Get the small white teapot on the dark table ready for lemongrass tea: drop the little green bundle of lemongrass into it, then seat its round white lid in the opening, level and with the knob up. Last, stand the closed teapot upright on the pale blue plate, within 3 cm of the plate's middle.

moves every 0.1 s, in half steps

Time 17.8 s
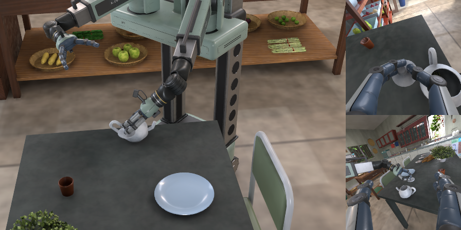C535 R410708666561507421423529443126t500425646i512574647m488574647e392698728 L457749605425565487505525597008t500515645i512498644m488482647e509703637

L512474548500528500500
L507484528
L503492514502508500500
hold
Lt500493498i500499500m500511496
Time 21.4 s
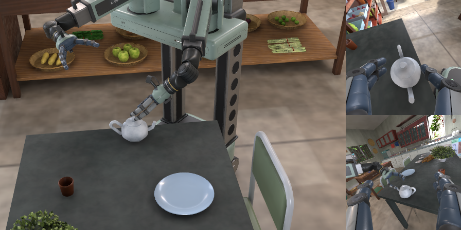C535 R410708666561507421423529443126t500425646i512574647m488574647e392698728 L467747626424565497513520597074t500546646i512455648m488455648e518700651

L586504499532474501500t500528500i500474500m500474500
L576510501528476501500t500518499
L560510500522482501500t500507499i500493499m500492499
L534506501i500496499
L516502501506496500500
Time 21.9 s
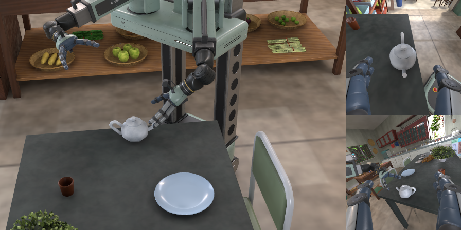C535 R410708666561507421423529443126t500425646i512574647m488574647e392698728 L482748626423564497497500600126t500575645i512427647m488427647e529701651

hold
L500498500
hold
L496500500
L484512499
L470528499
L456542498
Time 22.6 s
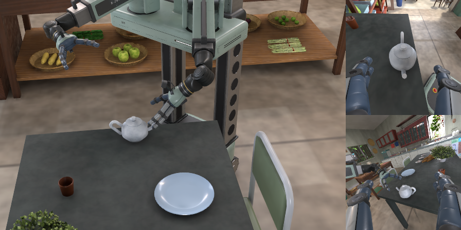C535 R410708666561507421423529443126t500425646i512574647m488574647e392698728 L481749626423564497497500600126t500575645i512426647m488426647e528703651

L448550498
L444552498
L444552498
L450548498
L456540498
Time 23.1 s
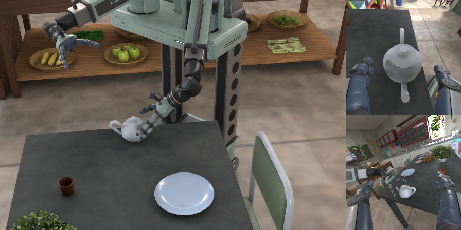C535 R410708666561507421423529443126t500425646i512574647m488574647e392698728 L469762625423564498497500600126t500575645i512426647m488426647e519712649

L464534499
L470528499
L480518499
hold
hold
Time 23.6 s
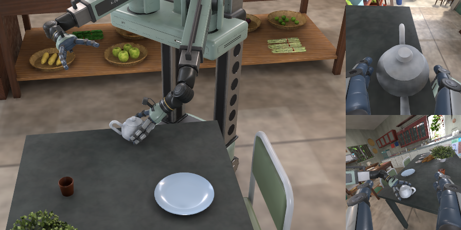C535 R410708666561507421423529443126t500425646i512574647m488574647e392698728 L463767625423564498497500600126t500575645i512426647m488426647e514717649

hold
Lt500495500i500505500m500505500
Lt500494500
Lt500494500i500505500m500504500
Lt500496500i500504500m500504500
Lt500497500i500504500m500504500
Lt500497500i500504500m500504500
Lt500497500i500504500m500504500
Lt500497500i500504500m500504500
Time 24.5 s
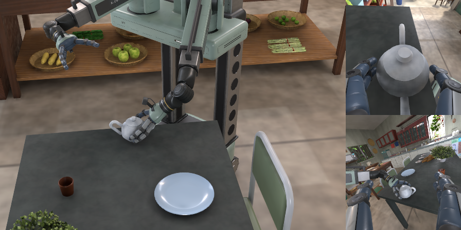C535 R410708666561507421423529443126t500425646i512574647m488574647e392698728 L463767625423564497497500600112t500566645i512436647m488436647e514717649

Lt500497500i500504500m500504500
Lt500502500i500504500m500504500
Li500504500m500504500
Li500504500m500504500
Li500504500m500504500
Li500504500m500504500
Lt500498500i500499500m500499500
Lt500490501i500505500m500504500
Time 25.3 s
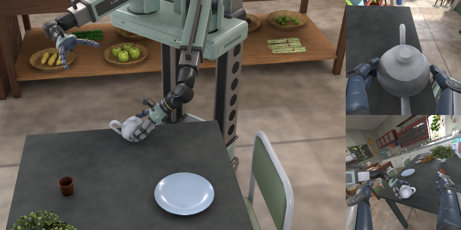C535 R410708666561507421423529443126t500425646i512574647m488574647e392698728 L463767625423564497497500600104t500565646i512444647m488444647e514717649

Lt500479502i500513501m500512501
Lt500471500i500521500m500521500
Lt500473499i500521500m500521500
Lt500471498i500524499m500523499
L500496500m500524499
L500478498i500525499
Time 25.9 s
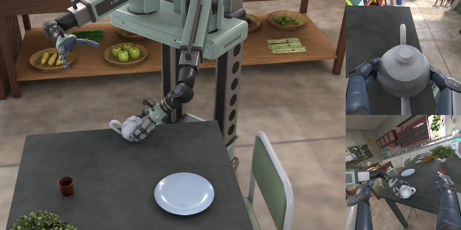C535 R410708666561507421423529443126t500425646i512574647m488574647e392698728 L463767625423564497497500600091t500555646i512447647m488447647e514717649

L502456496500498500500
L509442486500496500500
L517442473500490500500
L532456445500480500500
L545472422500470500500
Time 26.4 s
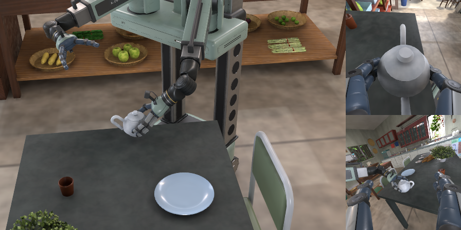C535 R410708666561507421423529443126t500425646i512574647m488574647e392698728 L466757619424565492489500599091t500555646i512447647m488447647e516709648

L555486406500462500500
L560494398500460500500
L560498396500460500500
L560498396498460500500
L560498396498460500500
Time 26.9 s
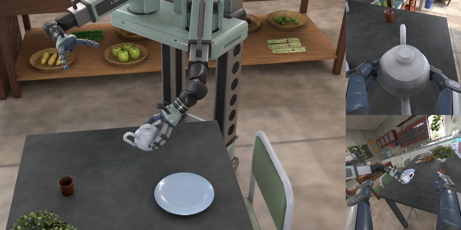C535 R410708666561507421423529443126t500425646i512574647m488574647e392698728 L479757596430565470461500592091t500555646i512447647m488447647e524709639

L560498396498460500500
L560498396500460500500
L560498396500460500500
L560498398500460500500
L560498396498460500500
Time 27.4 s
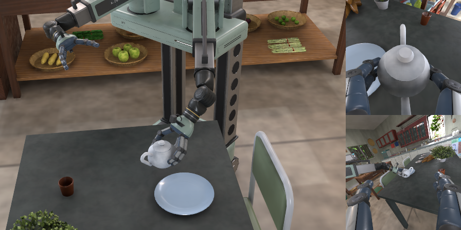C535 R410708666561507421423529443126t500425646i512574647m488574647e392698728 L493757572441565451435499576091t500555646i512447647m488447647e529709628

L560498396498460500500
L558496396498460500500
L558496398498460500500
L556496402498462500500
L547498416500468500500
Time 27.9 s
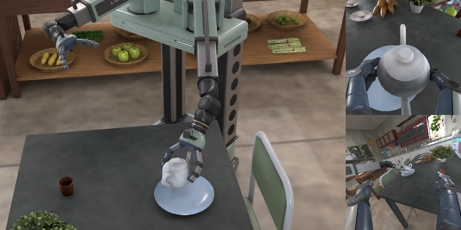C535 R410708666561507421423529443126t500425646i512574647m488574647e392698728 L506757550458564436416500555091t500555646i512447647m488447647e531711615

L536498435500474498500
L521496463
hold
L502496496498498500500
L500496500
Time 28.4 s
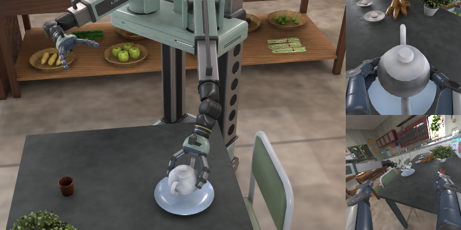C535 R410708666561507421423529443126t500425646i512574647m488574647e392698728 L510757543464564432412500547091t500555646i512447647m488447647e532711608

hold
L498498502
L500512502
L500524502
L500532502
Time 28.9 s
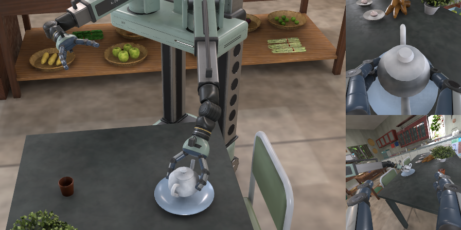C535 R410708666561507421423529443126t500425646i512574647m488574647e392698728 L510760543464564432412500547091t500555646i512447647m488447647e531713609

L500530502
L500526502
L500520500
L500512500
hold
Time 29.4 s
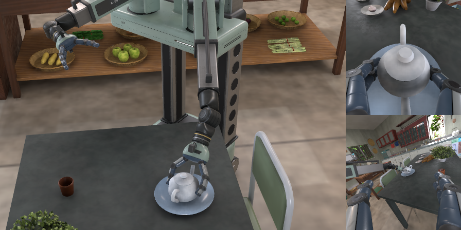C535 R410708666561507421423529443126t500425646i512574647m488574647e392698728 L510765543464564432412500547091t500555646i512447647m488447647e531718608

hold
Lt500479500i500519500m500518500
Lt500493500i500506500m500506500
Lt500501500i500499500m500499500
Lt500503500i500497500m500497500
Lt500504500i500495500m500495500
Lt500516500i500483500m500483500
Li500483500m500483500
Lt500509500i500487499m500487499
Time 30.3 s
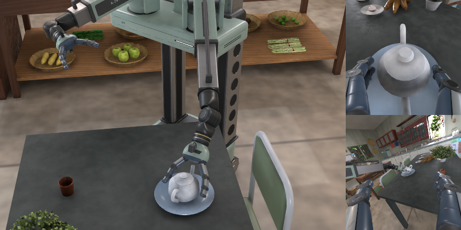C535 R410708666561507421423529443126t500425646i512574647m488574647e392698728 L510765543464564432412500547126t500572646i512428647m488428647e532718608

Lt500504500
Lt500502500i500499500m500499500
hold
hold
L500496502
L506486512
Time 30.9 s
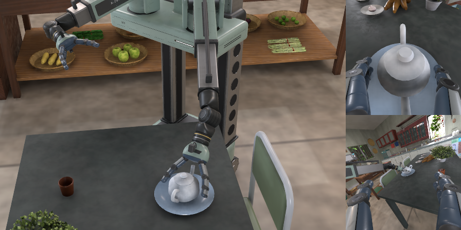C535 R410708666561507421423529443126t500425646i512574647m488574647e392698728 L510765543464564432412500547126t500575646i512426647m488426647e532718608

L513472526
L521456541
L524446549
L526442551
L528438551
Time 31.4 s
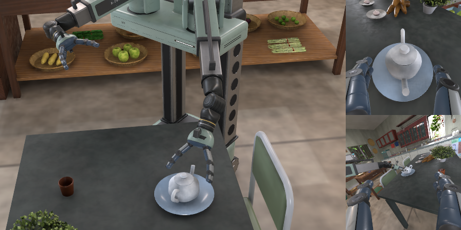C535 R410708666561507421423529443126t500425646i512574647m488574647e392698728 L514755552464564432412500547126t500575646i512426647m488426647e535710617

L528432553
L528424557
L530418557
L528418555
L522430545
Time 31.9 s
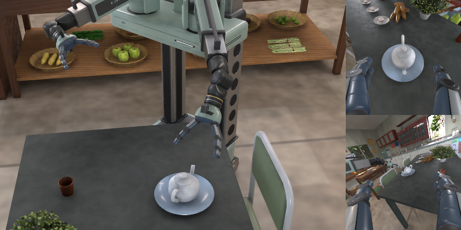C535 R410708666561507421423529443126t500425646i512574647m488574647e392698728 L521739564464564432412500547126t500575646i512426647m488426647e540697629

L517446533
L509468518
hold
hold
L500498500
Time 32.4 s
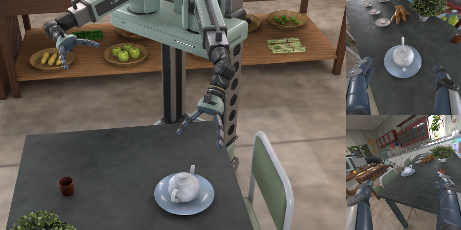C535 R410708666561507421423529443126t500425646i512574647m488574647e392698728 L522734567464564432412500547126t500575646i512426647m488426647e542691634

hold
hold
hold
hold
hold
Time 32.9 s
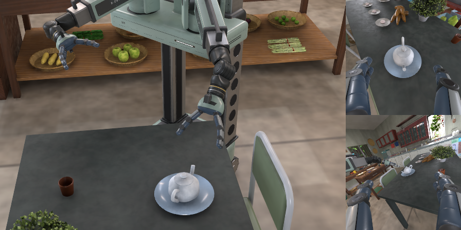C535 R410708666561507421423529443126t500425646i512574647m488574647e392698728 L522734567464564432412500547126t500575646i512426647m488426647e542691634

done
